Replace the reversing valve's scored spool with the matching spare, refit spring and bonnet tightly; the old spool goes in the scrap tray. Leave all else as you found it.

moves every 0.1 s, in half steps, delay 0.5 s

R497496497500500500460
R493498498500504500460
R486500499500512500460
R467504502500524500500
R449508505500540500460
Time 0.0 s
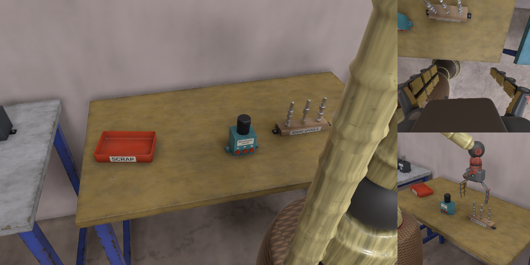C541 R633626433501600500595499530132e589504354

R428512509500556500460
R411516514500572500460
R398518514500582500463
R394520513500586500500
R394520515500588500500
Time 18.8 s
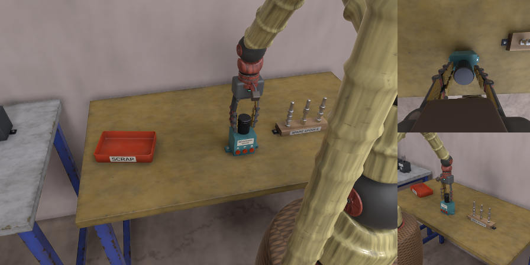C541 R537667452500600500600500498055e558522384

R502498499500612500500
R503498500500612500500
R502496499500614500500
R503496497500614500500
R503496497499610498480
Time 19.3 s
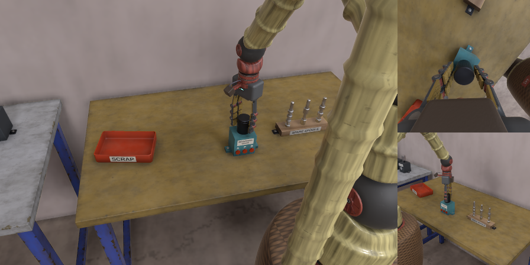C541 R537667452500600500557500418055e558522384

R503498497499596498500
R502498499502578499500
R502498499502546499500
R502496499500510500500
R502496499500470500500
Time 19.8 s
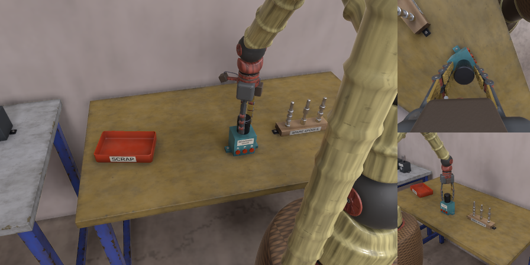C541 R537667452500600500458500409055e558522384

R503496500501438502500
R503496500500412503500
R503496500500396503500
R503494500500388500500
R503494500500388500500
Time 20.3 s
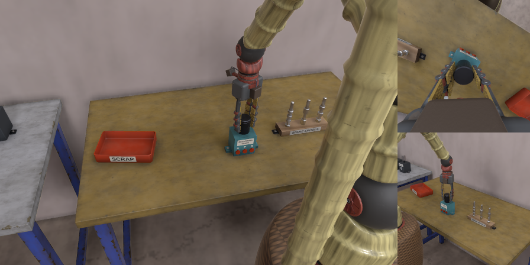C541 R536668452501600500427500431045e558522384

R503494500500388503500
R503494500500386503500
R503494500498386501500
R503492500500388500500
R503492500498388501500
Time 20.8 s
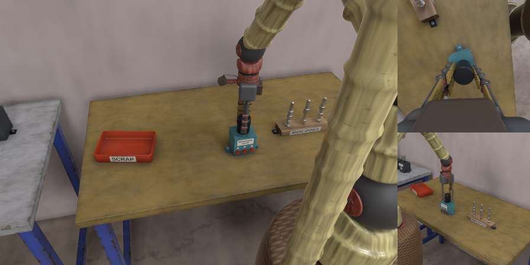C541 R537667452501600500512500401044e558522384

R503492500500386503500
R503492500500386503500
R502492499501386502500
R502492499500388503500
R502490499500388503500
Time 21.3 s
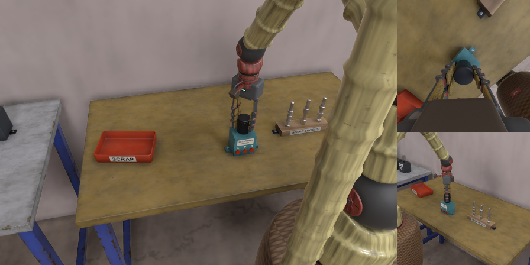C541 R537667452500600500592500460044e558522384

R502490499500386503500
R502490499498386504500
R502490499498388504500
R502490499497388503500
R502488499497388503500
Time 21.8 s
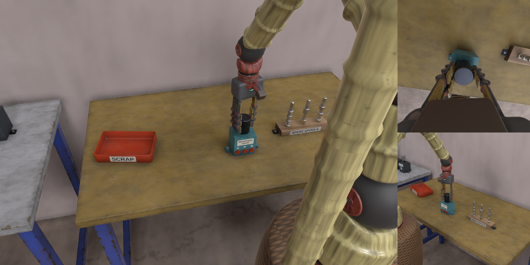C541 R537667452501600500581499559044e558522384

R502488499497386503500
R502488499497386500500
R502488499497386500500
R502488499497388500500
R502488499497390500500
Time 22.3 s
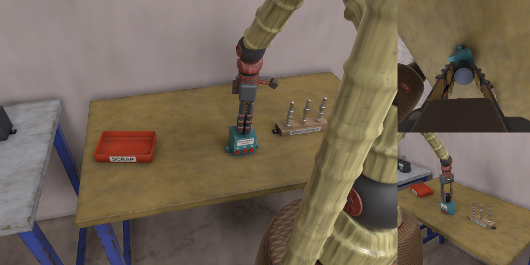C541 R537667452500600501489499599044e558521383

R502486499499402498500
R502486499500422500500
R502486499500454500500
hold
hold
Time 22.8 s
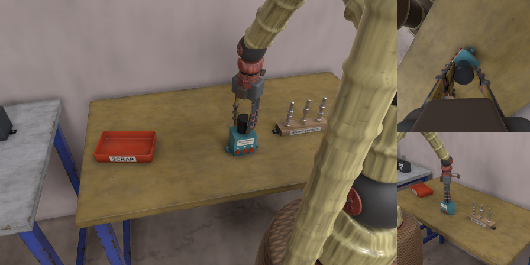C541 R537667452500600500409500542044e558522383

hold
R502486499500500500511
hold
hold
hold
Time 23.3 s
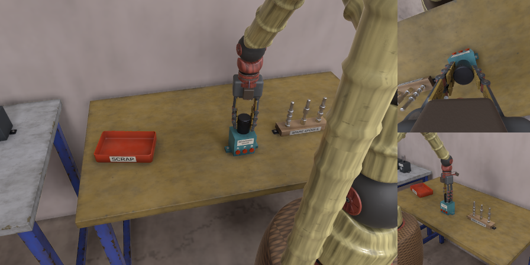C541 R537667452500600500400500505044e558522383

hold
R503498495
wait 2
R504500499500516500500
R503498497500546500500
R503496497500576500500
R503496497499598498500
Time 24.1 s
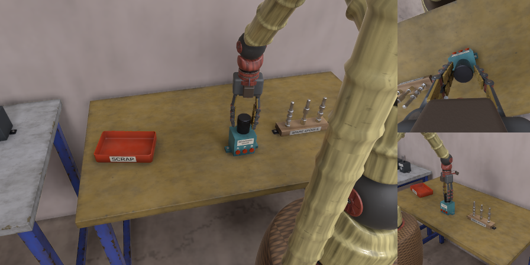C541 R536666452500600500400500505055e558521383

R503498497499608498500
R502500499502612499500
R502498499502612499500
R503498497500612500500
R503498497500614500500
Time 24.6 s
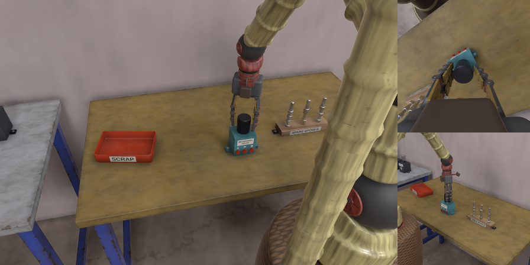C541 R536666452500600500407500536055e558521383

R504498499499614498500
R502496499499612498500
R502498499500612500500
R502498499502612499500
R504498499499612498500
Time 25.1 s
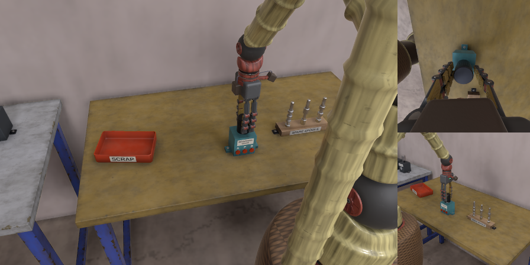C541 R537666452500600500492500600055e558521383

R502498499500614500500
R502498499500614500500
R503496497500612500500
R504496499499612498500
R503498497499612498500
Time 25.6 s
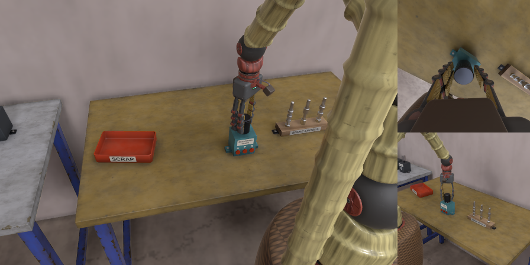C541 R537667452500600500582500557055e558521384

R502498499502614499500
R502498499502614499500
R502498499500612500500
R503498497500612500500
R503498497500612500500
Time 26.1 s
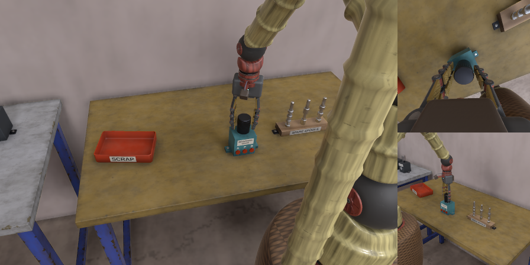C541 R537667452500600500591500458055e558522384

R502498499500612500500
R502498499500614500500
R503498500500604497480
R503498497500588497500
R502496499500562500500
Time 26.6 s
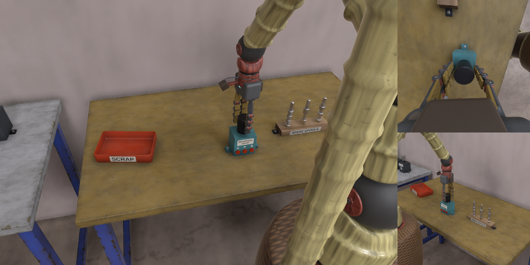C541 R537667452500600500509500400055e558522384

R502496499501530502500
R502496499500494500500
R503496497500460500500
R504494499500434500500
R504494499501412502500
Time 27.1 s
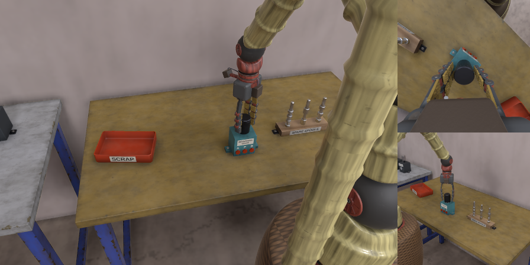C541 R537667452501600500426500432054e558522384

R504492499500400503500
R504490499498398501500
R504490499500398500500
R503490500498398501500
R503488500498396501500
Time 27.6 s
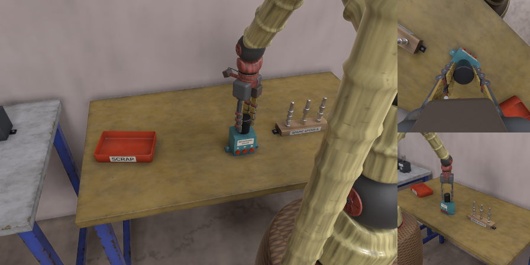C541 R536667452500600500447500415044e558522384

R503488500498396501500
R503488500498398501500
R503488500500398500500
R503488500500406500500
R503488500500422500500
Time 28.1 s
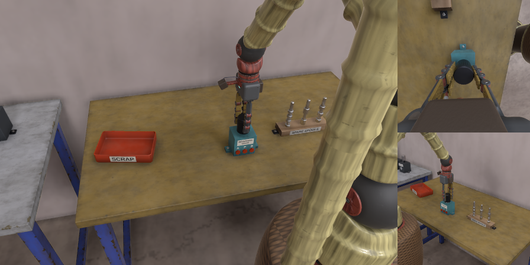C541 R536667452500600500537500407044e558521383

R501488502500446500500
R501488502500474500500
hold
Re498494510
hold
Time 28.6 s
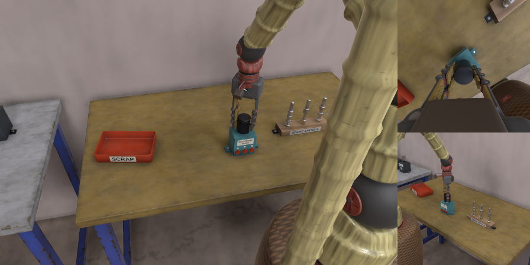C541 R537667452500600500596500472044e558521383

hold
hold
R501488502501474502500
R501488502501444502500
R501488502500420503500
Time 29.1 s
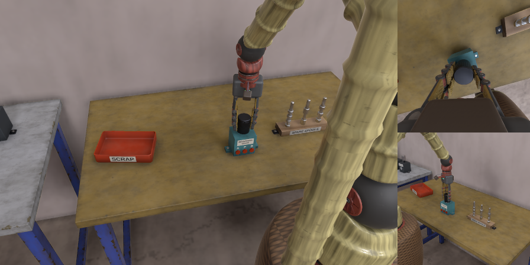C541 R537667452500600500599500489044e558521384

R501488502500404503500
R501488502500396503500
R500488500500396503500
R502492499500396503500
R502496499498396501500
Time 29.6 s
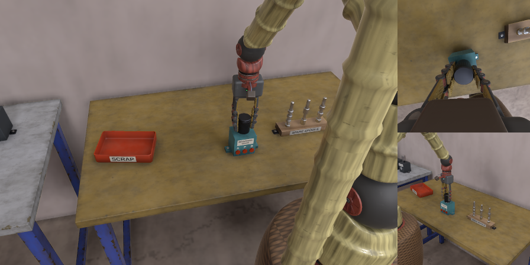C541 R537667452501600500599499516044e558521384

R503498497498396501500
R503498497501396502500
R503496497501396502500
R503494497501394502500
R502494499500394500500
